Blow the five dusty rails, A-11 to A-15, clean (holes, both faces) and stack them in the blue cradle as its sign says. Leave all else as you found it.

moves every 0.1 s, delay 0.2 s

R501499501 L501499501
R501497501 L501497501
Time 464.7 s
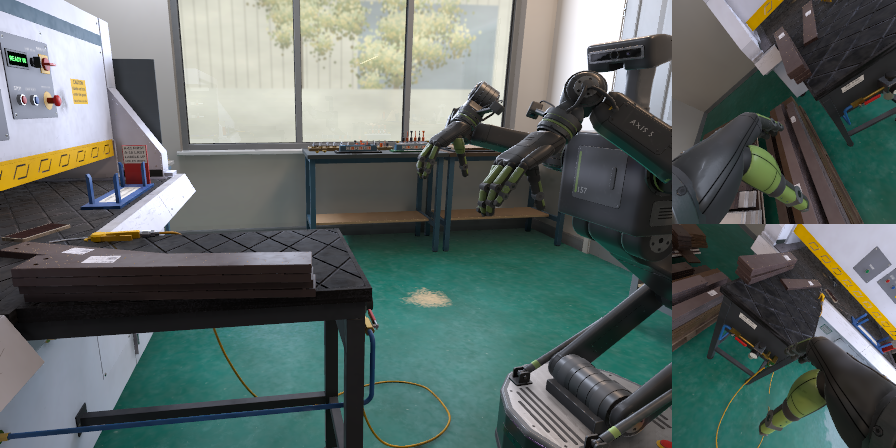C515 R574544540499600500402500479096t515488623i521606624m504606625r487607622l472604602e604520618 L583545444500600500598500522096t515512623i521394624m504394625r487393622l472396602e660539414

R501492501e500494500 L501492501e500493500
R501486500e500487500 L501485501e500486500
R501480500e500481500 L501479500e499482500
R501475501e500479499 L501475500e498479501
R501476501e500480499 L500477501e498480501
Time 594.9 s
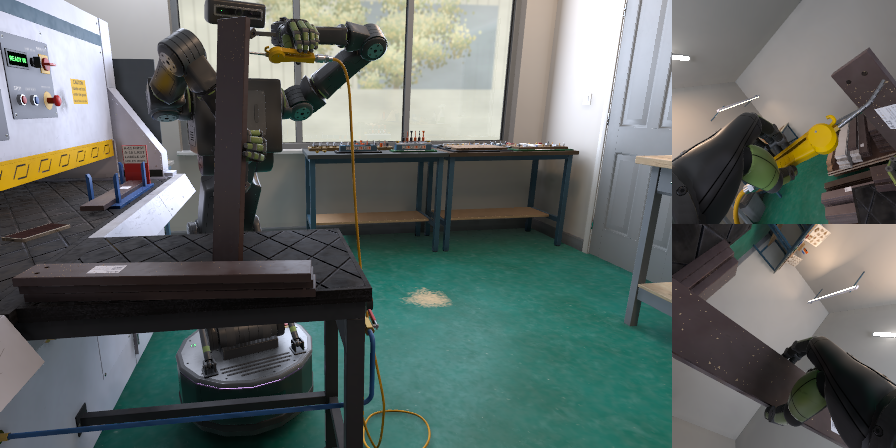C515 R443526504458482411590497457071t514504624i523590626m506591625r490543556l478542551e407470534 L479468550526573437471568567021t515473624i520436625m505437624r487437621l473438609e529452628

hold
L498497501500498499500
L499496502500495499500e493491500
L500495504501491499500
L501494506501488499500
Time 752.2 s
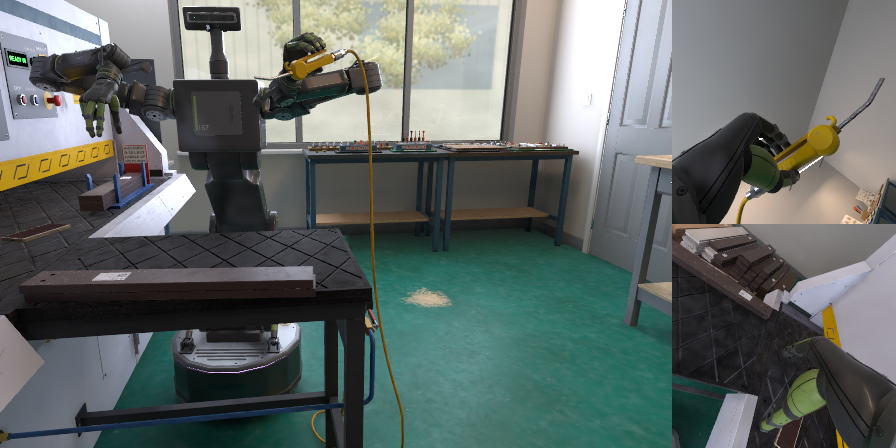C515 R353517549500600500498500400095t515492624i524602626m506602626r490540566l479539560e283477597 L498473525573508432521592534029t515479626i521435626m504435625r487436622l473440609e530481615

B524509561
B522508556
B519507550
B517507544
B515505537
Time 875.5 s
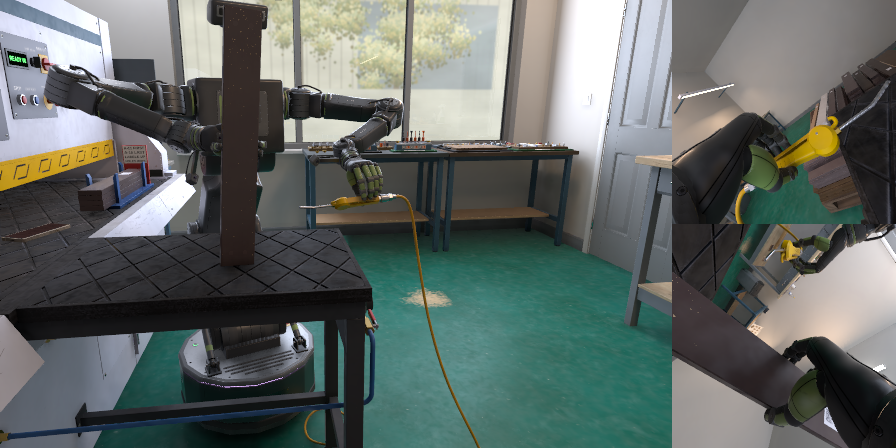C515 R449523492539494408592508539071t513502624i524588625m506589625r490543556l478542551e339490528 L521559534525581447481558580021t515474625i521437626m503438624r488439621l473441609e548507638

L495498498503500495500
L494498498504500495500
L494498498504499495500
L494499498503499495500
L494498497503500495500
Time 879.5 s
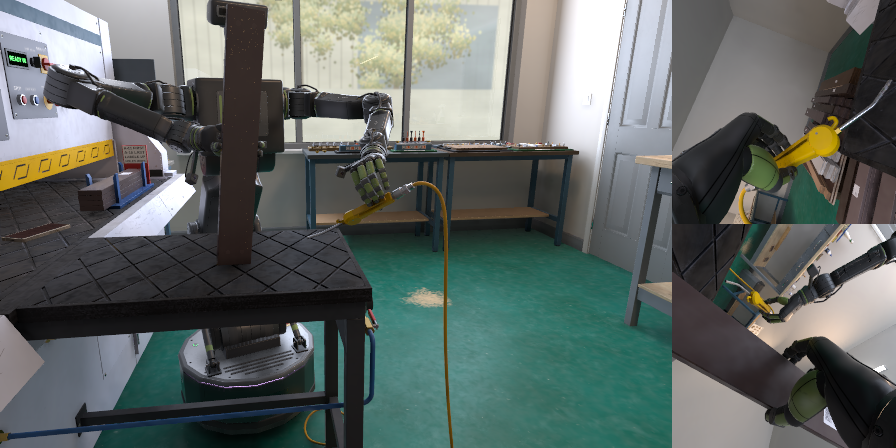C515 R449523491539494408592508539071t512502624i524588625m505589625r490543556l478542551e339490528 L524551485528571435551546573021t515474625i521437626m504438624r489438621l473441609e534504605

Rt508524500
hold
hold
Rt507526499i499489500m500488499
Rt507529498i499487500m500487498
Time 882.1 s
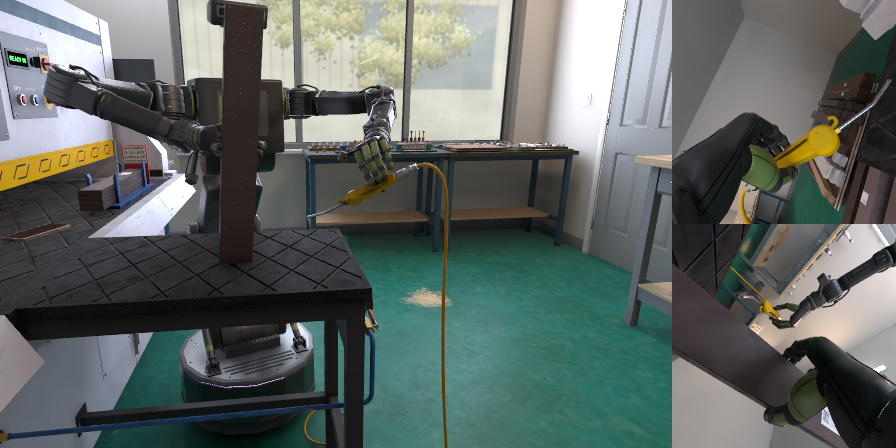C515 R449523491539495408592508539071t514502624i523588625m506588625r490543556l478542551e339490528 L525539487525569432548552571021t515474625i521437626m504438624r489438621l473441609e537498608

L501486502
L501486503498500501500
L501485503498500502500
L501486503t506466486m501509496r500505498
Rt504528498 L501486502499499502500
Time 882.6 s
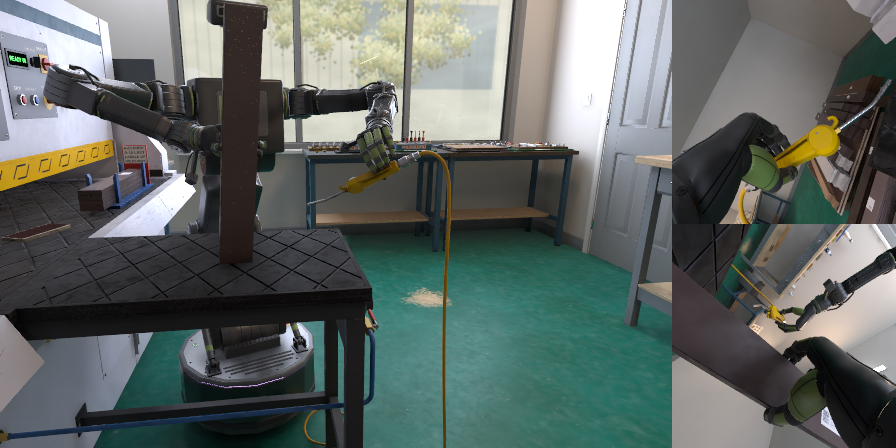C515 R449523491539495408592508539071t514502624i523588625m506588625r490543556l478542551e339490528 L526532488523569431546555570021t515474625i521437626m504438624r489438621l473441609e538495610

L501486502498499502500
L501486502
L501485502499500501500
L502486502499500502500
L502487502498500502500
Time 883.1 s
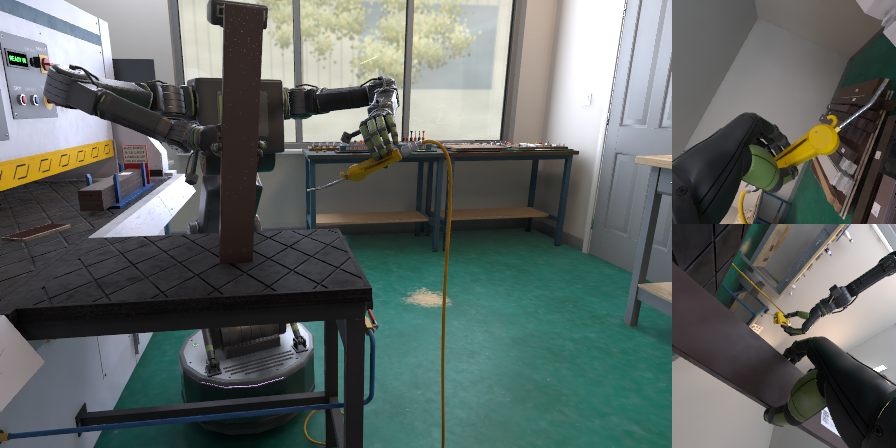C515 R449523491539495408592508539071t514502624i523588625m506588625r490543556l478542551e339490528 L527525488522568430544557569021t516474625i521437626m504438624r488439621l473441609e539491612

Rt503527498i500488500m500488498 L502486502498500502500
L502486502
L503485502499500502500
Rt503526499 L502486502
L502486502498499502500
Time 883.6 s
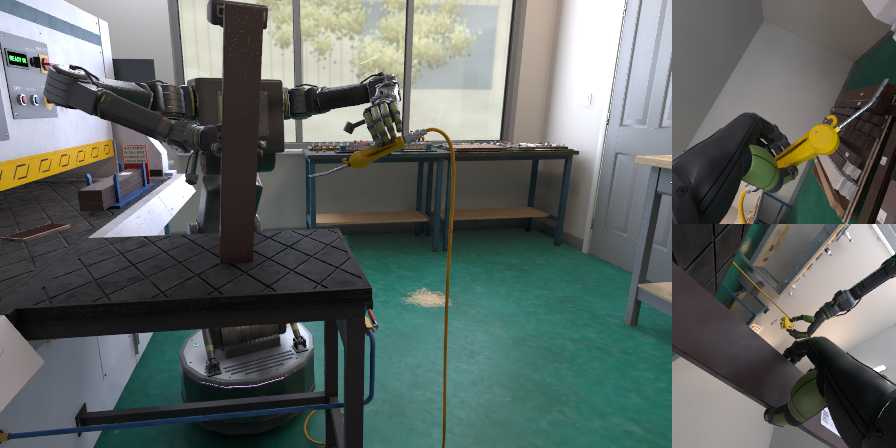C515 R449523491539495408592508539071t514502624i523588625m505588625r490543556l478542551e339490528 L529519489519567428543560567021t516474625i521437626m504438624r488439621l473441609e539489613

Rt502525499i500489500m500489499 L502486502
L502486502499500501500
L502485502499500502500
L502486502499500502500t504466487i499519493r500504499
L502485502498500502500
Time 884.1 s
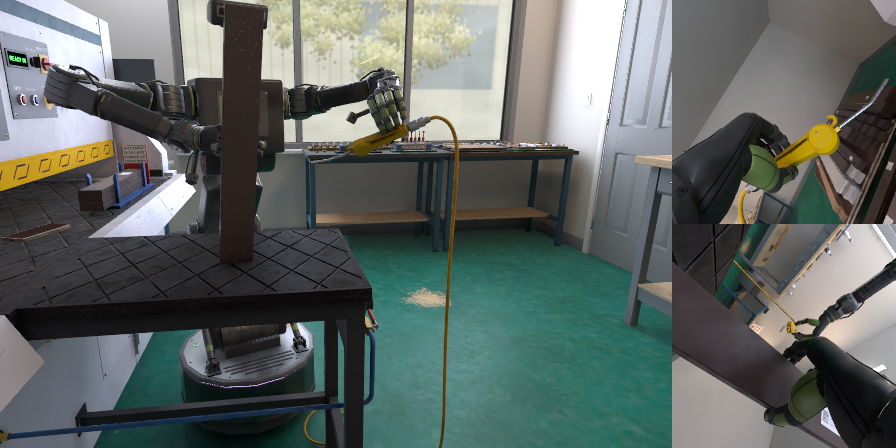C515 R449523491539495408592508539071t514502624i523588625m505589625r490543556l478542551e339490528 L530512489517566427541563566021t516474625i521437626m504438624r488439621l473441609e539485615

L502486502
L502486503499499501500
L502485503499500502500
L502486502499500502500
L502487502499500501500
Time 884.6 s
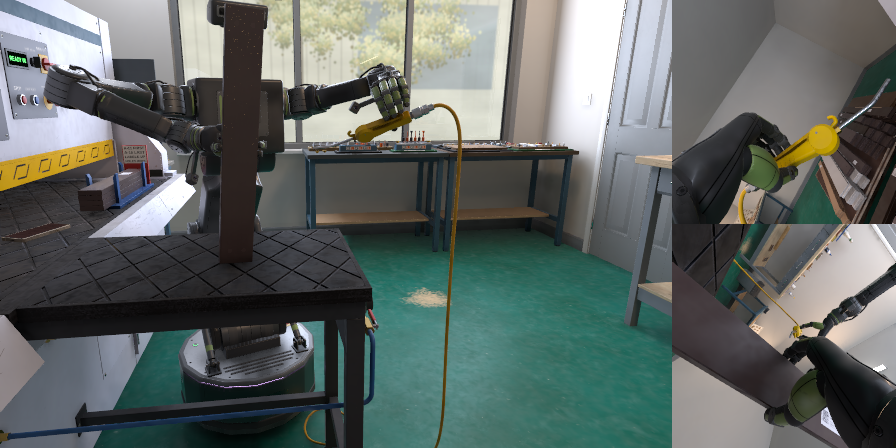C515 R449523491539495408592508539071t514502624i523588625m505589625r490543556l478542551e339490528 L532505490515565425539566565021t515474625i521437626m504438624r488438621l473441609e539482616

L501490502499500501500
L500493501
L499496501
hold
hold
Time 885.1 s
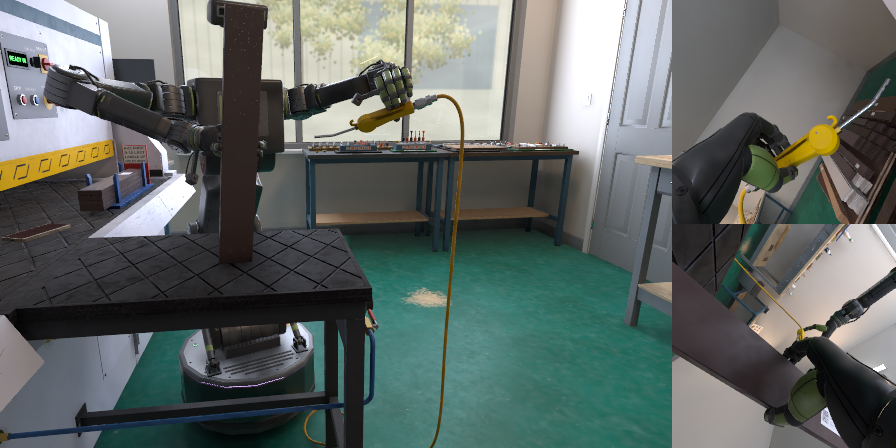C515 R449523491539495408592508539071t514502624i523588625m505589625r490543556l478542551e339490528 L533501490514564425538567564021t515474625i521437626m504438624r488438621l473441609e539480617

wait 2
R499502504
R499503506
R499504509
R499504511501500502500
R499505513e501503499
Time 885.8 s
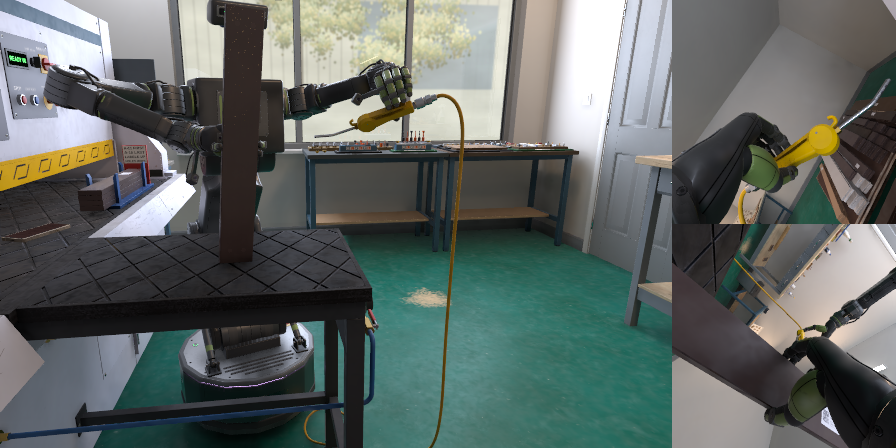C515 R449523493539494408592508539071t513502624i523588625m505589625r490543556l478542551e339491528 L533501490514564425538567564021t515474625i521437626m504438624r488438621l473441609e539480617

R499506513500499502500e499508500
R499506510t505526499m501488498
R498505506501500502500
L499496500
R499504502
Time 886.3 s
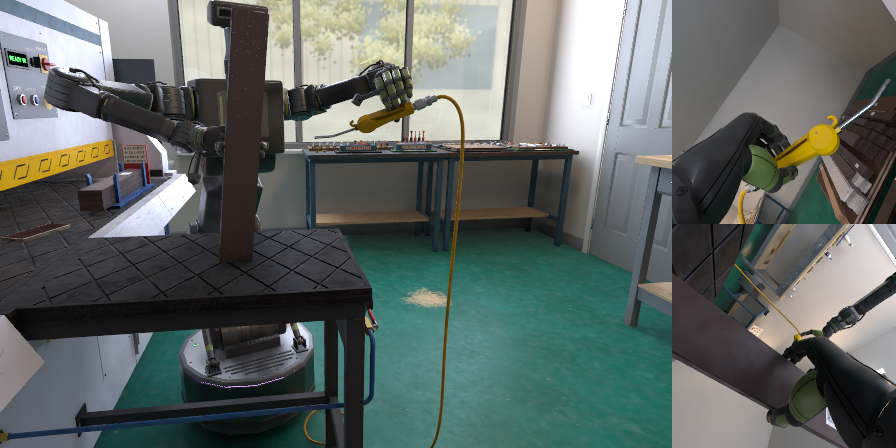C515 R450524498540494408592510539071t511502624i524588625m505589625r490543556l478542551e339492528 L533501490514564425538567564021t515474625i521437626m504438624r488438621l473441609e539480617

hold
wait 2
L499497502499499501500
L500495502
L501492503499500501500
L501490504499500502500
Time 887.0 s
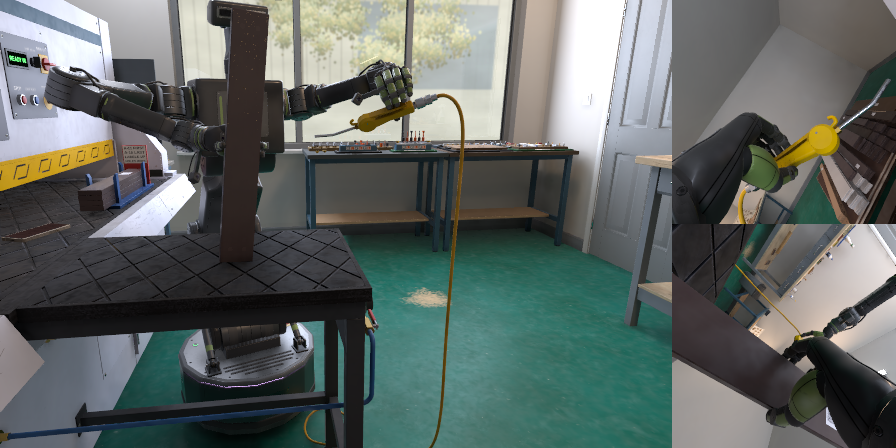C515 R450524498539494408592510539071t511502624i524588625m505589625r490543556l478542551e339491528 L533501490514564424537567564021t515474625i521437626m504438624r488438621l473441609e539481617

L501489505
L501488505500500502500
L501488505499500502500
L502487504499500502500
L502488504499500502500
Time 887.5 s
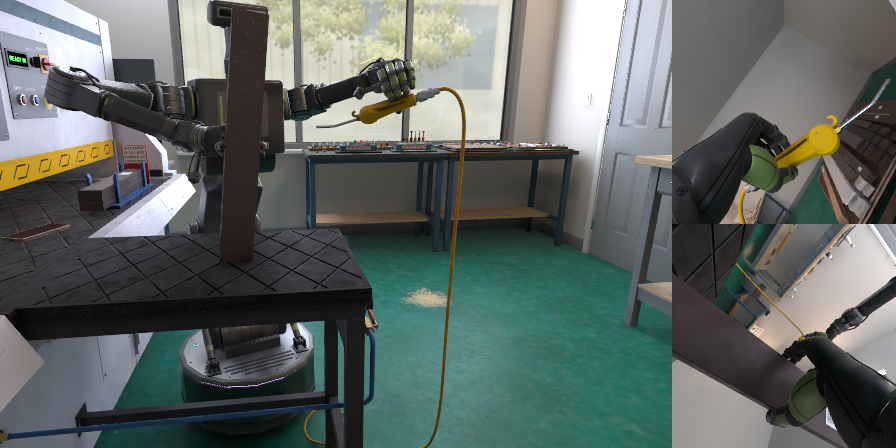C515 R450524498539494408592510539071t511502624i524588625m505589625r490543556l478542551e339491528 L535496492512563424536569563021t515474625i521437626m504438624r488438621l473441609e539478619

L502488505499500502500
L502489505499500502500
L502488505499499502500
L501488505500499502500
L501487505500500502500
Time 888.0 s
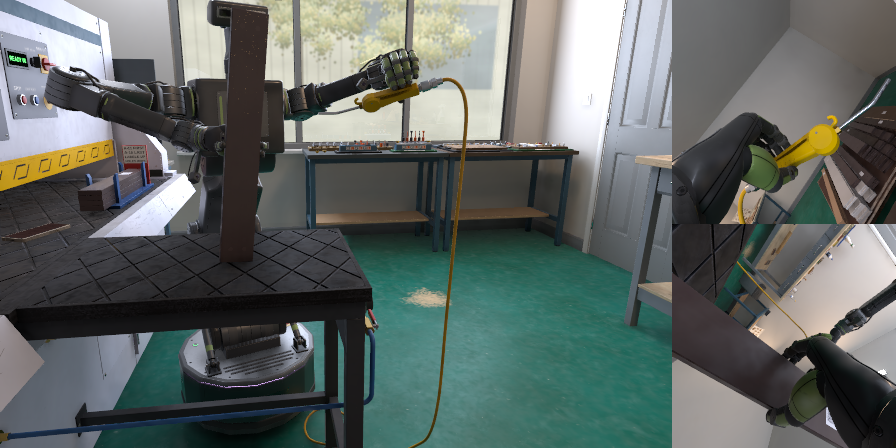C515 R450524498539494408592510539071t511502624i524588625m505588625r490543556l478542551e339491528 L536491494510562422533571562021t515474625i521437626m504438624r488438621l473441609e540476622

L501488504499500503500
Rt505526499i499488500 L502488504
L502488505499500502500
L502488505499500502500
L502488505499500502500
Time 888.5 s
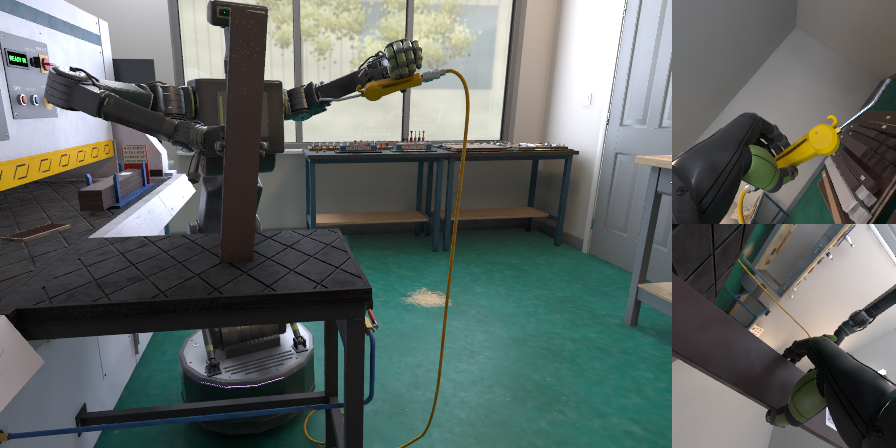C515 R450524498539494408592510539071t511502624i523588625m505588625r490543556l478542551e339491528 L538485497507562422530573561021t515474625i521437626m504438624r488438621l473441609e539473624

L502488504499500502500
L502489504500499502500t503466487i499518493r500505498
L501490503500499502500
L499490502
L499492501499500501500
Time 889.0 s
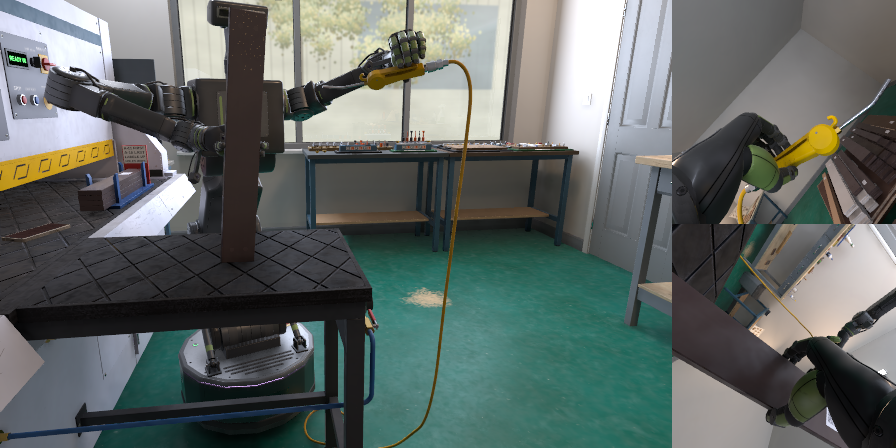C515 R450524498539494408592510539071t511502624i523588625m505588625r490543556l478542551e339492528 L539480499505561421527575560021t515474625i521437626m504438624r488439621l473441609e539470626

L500492501499500502500
Rt503527499 L500492501
L500491501500500501500
L500491501500500501500
Rt503528499 L499492500500500501500
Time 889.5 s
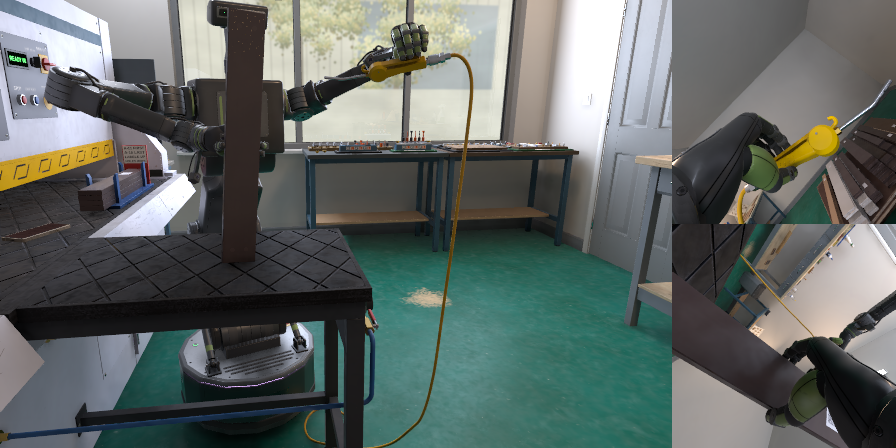C515 R450524498539494408592510539071t511502624i523588625m505588625r490543556l478542551e339492528 L540476499504561421526576560021t514474625i520438626m504438624r488439621l473441609e538468626

Rm501488499 L499492500500500502500
L500492501
Rt503529498i501487500 L500492502
Rt503530498m500487498 L500491501500500501500
L500491501500500502500
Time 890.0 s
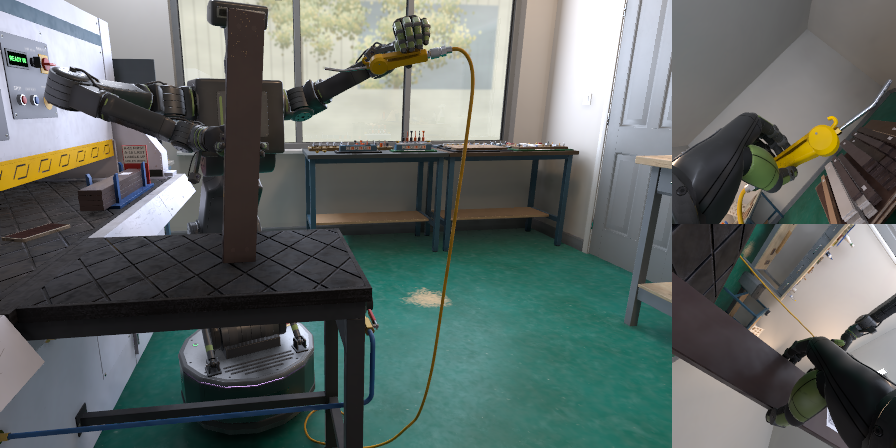C515 R450524498539495408592510539071t511502624i523588625m506588625r490543556l478542551e339492528 L540473499502561421524577560021t514474625i520438626m504438624r488439621l473441609e537466625

L500492501
L499492501499500501500
L499492501499500502500
L500492501
L500492501500499501500
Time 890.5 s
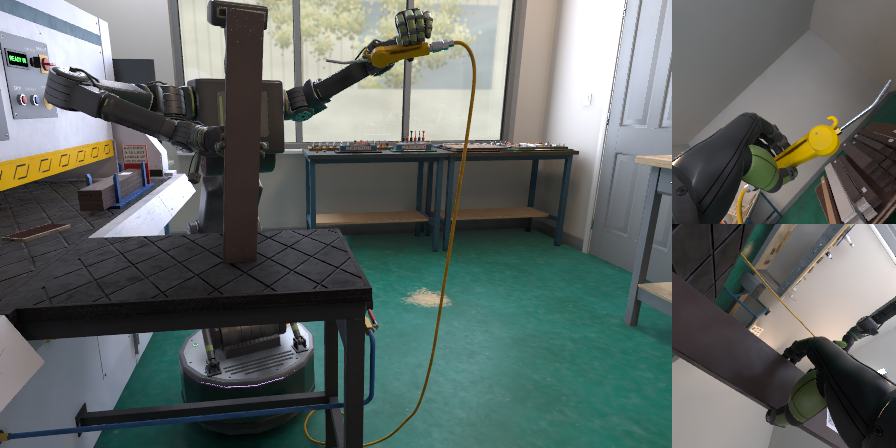C515 R450524498539495408592510539071t511502624i524588625m505588625r490543556l478542551e339492528 L541469499500561420522578559021t514474625i520438626m504438624r488439621l473441609e536465625

L500491501500499501500
L500491501500500502500
L500491501
L499492501500500501500
L499492502499500501500
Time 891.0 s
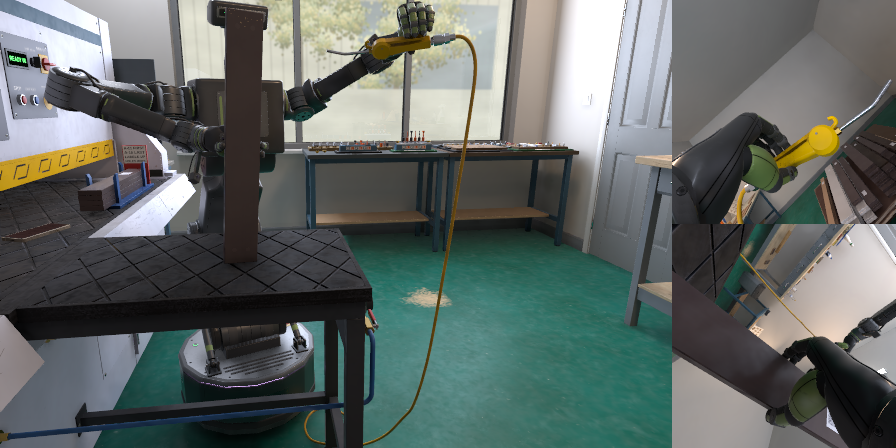C515 R450524498539495408592510539071t511502624i524588625m505588625r490543556l478542551e339492528 L542465499499561421520578559021t514474625i520438626m504438624r488439621l473441609e535463624

L500492502499500502500
L500492501
L499492500
L499492501500500501500
L500494501t505466487i499517494m500508497r501505498
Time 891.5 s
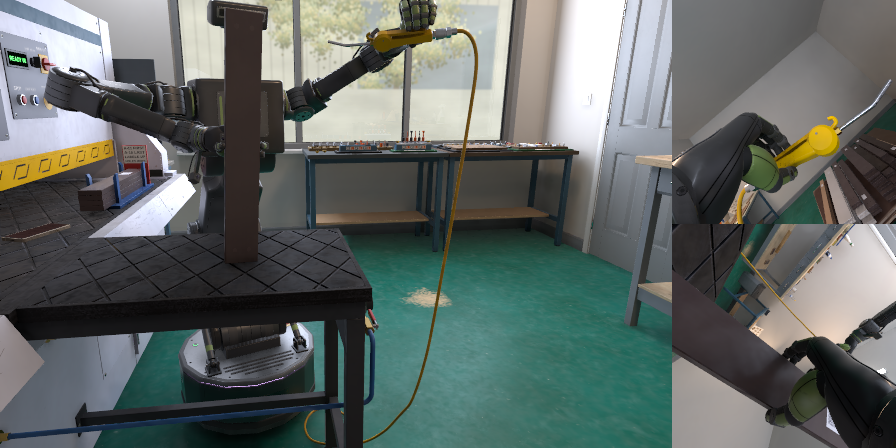C515 R450524498539495408592510539071t512502624i524588625m505588625r490543556l478542551e339492528 L542462499497560420519579559021t514474625i520438626m504438624r488439621l473441609e534461624

L499495501500499501500
Rt501530498
hold
hold
hold
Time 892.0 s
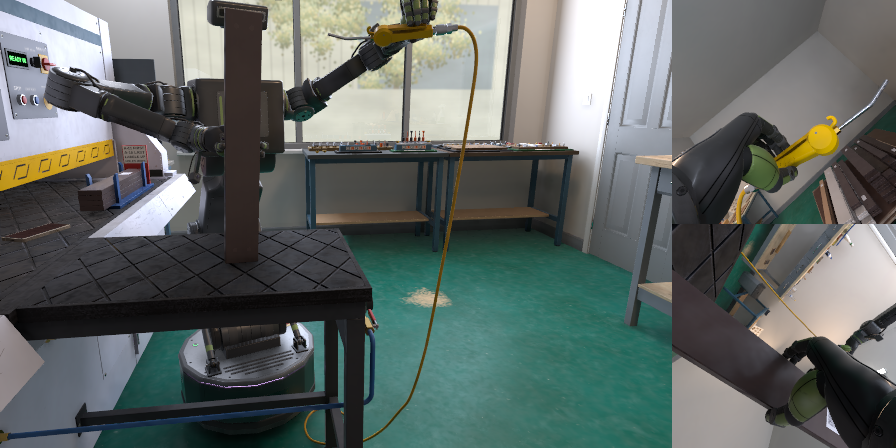C515 R450524498539495408592510539071t511502624i524588625m505588625r490543556l478542551e339492528 L542460499497560420517579559021t515474625i519437626m504438624r488439621l473441609e533461624

L499497505499498499500t504473491i501513496m500506497r500503499
L498496510497496499500t503478494i501511497m500505498
L497495517494492498500t503482495i501509497m500504498r500502499
L497494523492488496500t502484496i500508498m500503499r500501500
L497493527492486495500t503486496i500506498m500502499
L496493527491486495500t503487498i500505499m500501500r500501500
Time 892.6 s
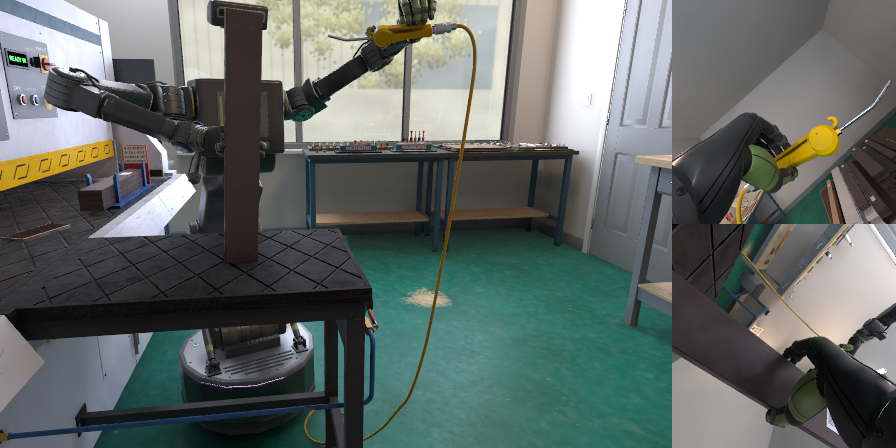C515 R450524498539495408592509539071t511502624i524588625m505588625r490543556l478542551e339492528 L543459504505555417514582555022t515475625i521438626m504438624r488438621l473441609e537462633

L496493526491486495500t503488498e511512523
L496493526491486495500i500504499
L496492525491486495500t502486497m500502499r500502499
L497495523492487496500
L498495518494490497500
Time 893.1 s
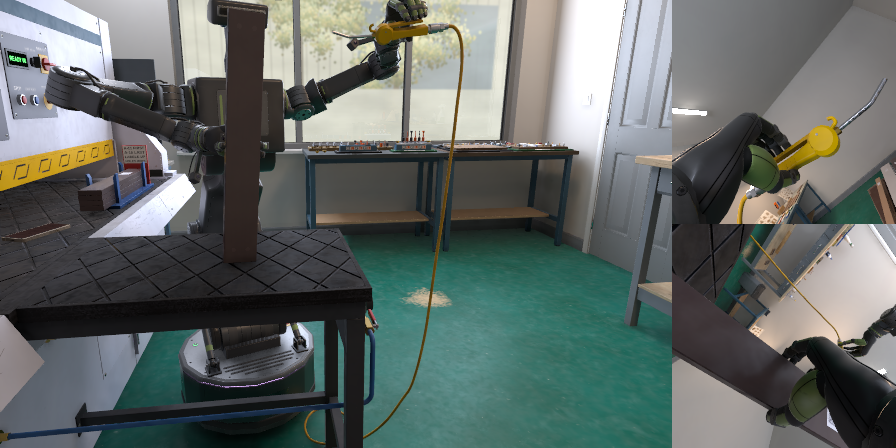C515 R450524498539495408592510539071t510502624i524588625m505588625r490543556l478542551e339491528 L543455519532539414509590543028t516479626i521436626m503436625r488437622l473441609e543469646

L498496511496494498500t500486498r500501500
L498498505
L499499501500499499500
hold
Lt499485497m501502499r500502499
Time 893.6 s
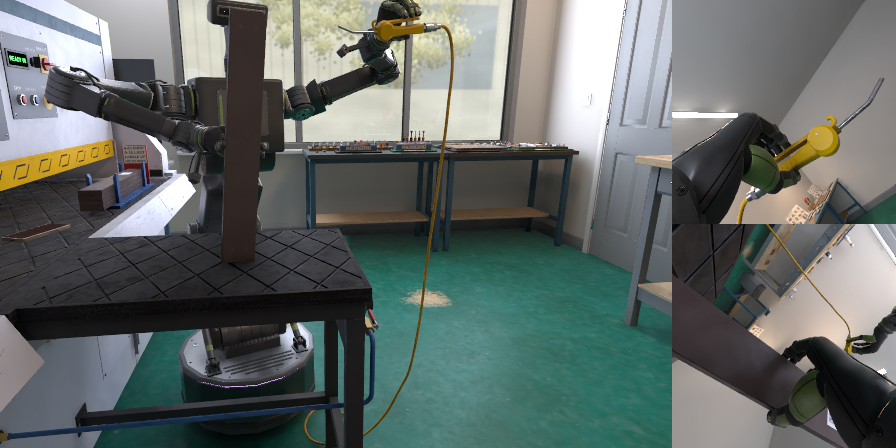C515 R450524498539495408592510539071t509502624i524588625m505588625r490543556l478542551e339491528 L543453526545530416507593537030t516481626i521436626m503436625r488436622l473441609e544471649

hold
Rt505530498
hold
L498499500
hold
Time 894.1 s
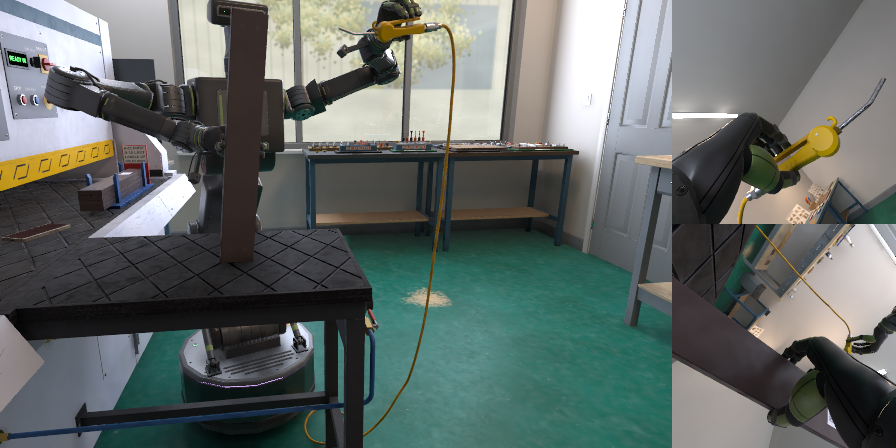C515 R450524498539495408592510539071t509502624i524588625m505589625r490543556l478542551e339491528 L543453525545530416508592537030t516480626i521436626m504436625r488436622l473441609e544470648

hold
Rt506530498
hold
hold
Rt507529498i499487499
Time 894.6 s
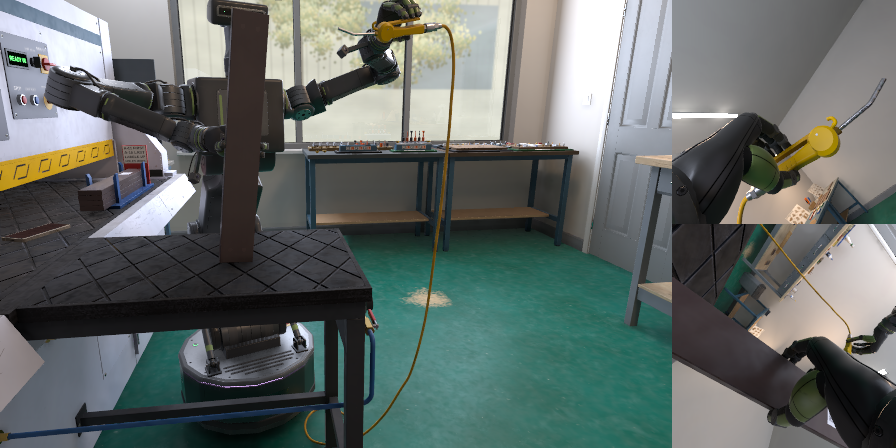C515 R450524498539495408592510539071t509502624i524588625m506589625r490543556l478542551e339491528 L543454525545530416508592537030t516480626i521436626m504436625r488436622l473441609e544471648

hold
hold
hold
Rt507527499i499488500m500488499
R499502502t507526499i499489500
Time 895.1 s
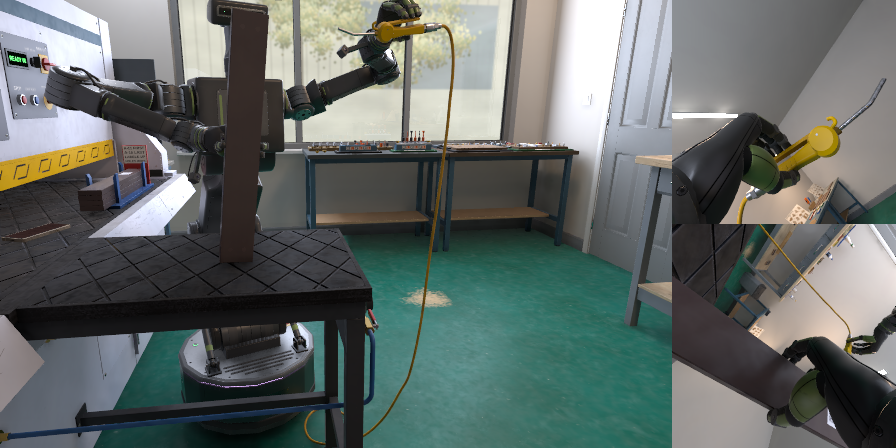C515 R450524498539495408592510539071t509502624i524588625m506589625r490543556l478542551e339491528 L543454525545530416508592537030t516480626i521436626m504436625r488436622l473441609e544471648

R499497502t507525499m500489499 L499499502500499499500
R498491501t507524499 L500501504500498499500
R498483500501500499500 L501503508500495498500
R499476498502501498500t502524499 L502504512500493497500
R500477495504504497500t497524499 L502505515499492496500t498486498r500501500
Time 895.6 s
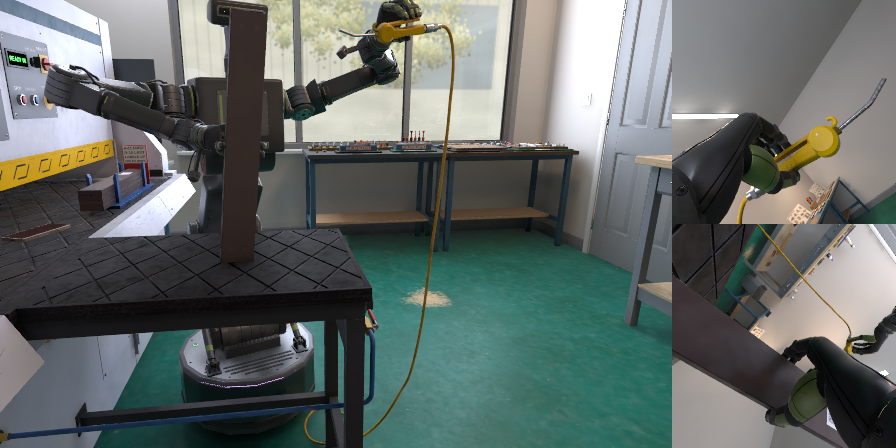C515 R449523498540496408591511539071t515502624i524589625m506589625r490543556l478542551e338489529 L543455526547530417508592538030t516480626i521436626m504436625r488436622l473441609e544471649

R500483491506507496500t494523499m500490499 L502506515499491496500
R500488485509509494500 L503508514500491497500
R500490480511511492500 L503508513500491497500e499499502
R499492479512511492500 L503507513500491496500
R498492481512511492500 L502506514500491496500
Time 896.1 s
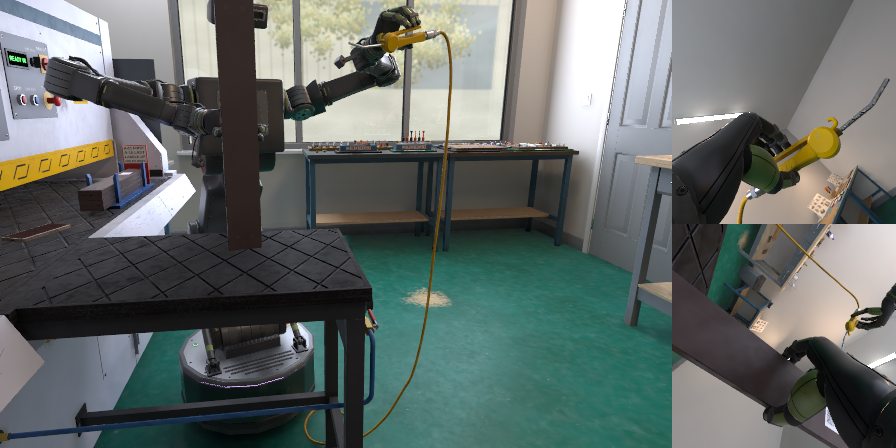C515 R449514492529505404596499529071t514502624i524589625m506589625r490543556l478542551e341485528 L546459533561526426507592538030t514481626i521436626m504435625r487435622l473441609e544472652

R497492482512512492500e511493497 L503507515499490496500
R497493484512512492500t497524499i499489500e512492497 L503508515499490496500
R495493484511512492500 L503509515500490496500
R495494486512512492500 L503509515500490496500
R494495487512512492500 L503508514500491496500
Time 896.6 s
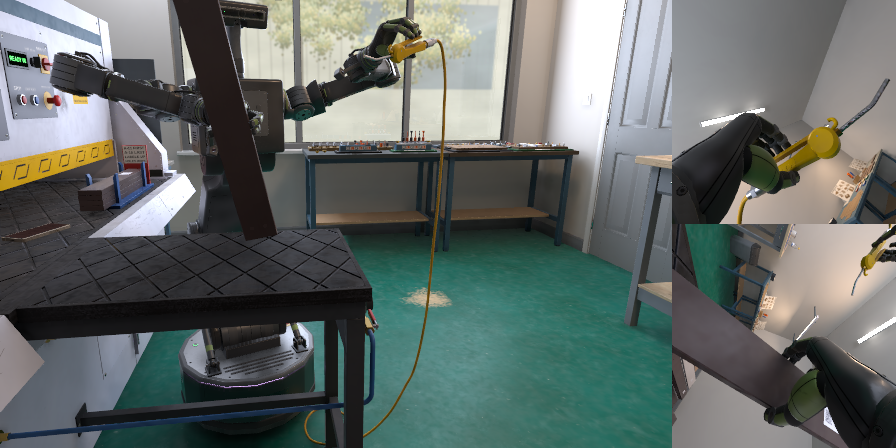C515 R448512481510524404598480506071t514502624i525589625m506589625r490543556l478542551e346483527 L549463541575520437507592538030t514481626i521436626m504435625r487435622l473441609e545473652

R493496489512512493500 L503506514500491496500t500485497i500504499m500502500r501503499
R493498492512511493500 L503506513500491496500
R493499494512512492500 L502506511500492496500
R493500495512512492500 L502506510500493497500
R493501496512512492500t498525499i499489500m500488499e507496499 L502505510500493497500
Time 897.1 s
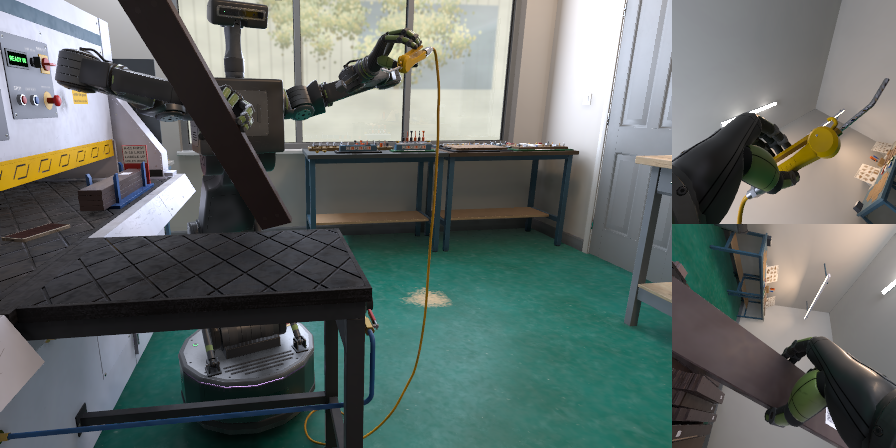C515 R444512475495545411592468478071t512502624i525589625m506589625r490543556l478542551e349481526 L551468548586515451507592539030t515480625i521436626m504435625r488435622l473441609e545475651

R493502498512512492500 L501504510500494497500e502506498
R493502500511512493500 L501503509499495498500e502508497
R493504504512511493500 L501502507499495498500
R494505506512511492500t499527498i499488500m499487498 L501502506500496498500
R494505506512512492500t500527498 L500502505500497499500
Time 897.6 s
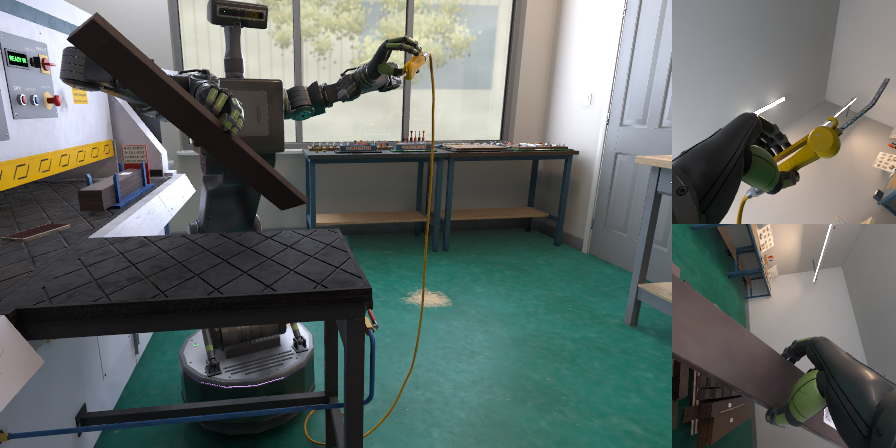C515 R440515474485566426579464451071t511502624i525588625m507589626r490543556l478542551e352480525 L553471554592511461506592539030t515480625i521436626m504435625r488435622l473441609e546478650

R495505508512512493500 L500502505500497499500
R496506511512512493500 L500501505500497499500
R497507514512512492500 L500500504500498499500
R498507516512512492500
R499507518512512493500t501526499i498489500e508500498
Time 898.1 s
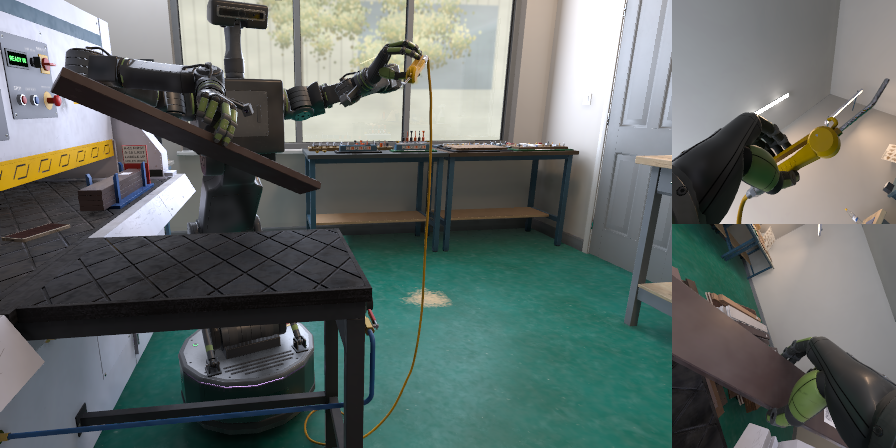C515 R438521478482583448560467427071t511502624i525588625m507589626r490543556l478542551e355482524 L554473556594509467506592540030t515480625i521436626m504435625r488435622l473441609e546478649

R501507519512512493500e509499498
R502507521512512492500e508501498
R503507523512512492500t502527499i499488500e509502498
R504506525512511493500e510502498 Lt501486498m500503499
R506506527512511493500t502529498i499487500m500486498e512502498
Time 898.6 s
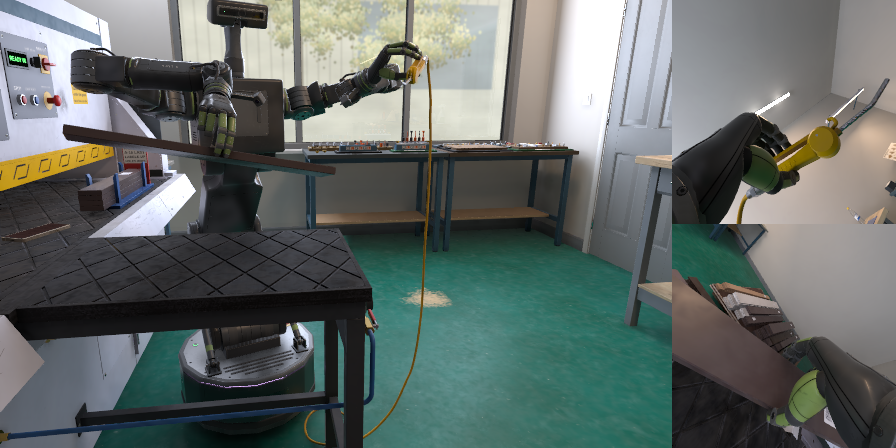C515 R439526489487595472538478410071t511502624i525588625m506589626r490543556l478542551e359483523 L554473556594508467506592540030t515480625i521436626m504435625r488435622l473441609e546478649

R507505528512511493500
R507504525511511493500t503530498i498486500
R506503521509509494500m499485497
R503502515506506496500
R501500509504503498500t502531497
